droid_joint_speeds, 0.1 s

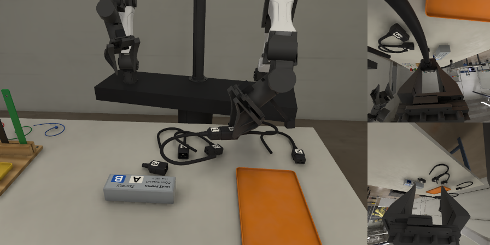R joints 15 -22 120 49 72 -22, 310 -192 206, 41 44 -80, -68 73 4, 62. L joints -3 30 81 48 45 -62, 524 227 138, 27 -70 -66, 93 37 -1, 34. Camera 1193 266 539, -84 -23 -49, -26 97 -1

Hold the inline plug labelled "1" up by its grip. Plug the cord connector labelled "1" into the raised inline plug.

[-0.10, -0.05, -0.13, 0.31, 0.27, 0.14, 0.17, -0.32, 0.50, -0.77, 0.19, 0.00, 0.01, 0.68]
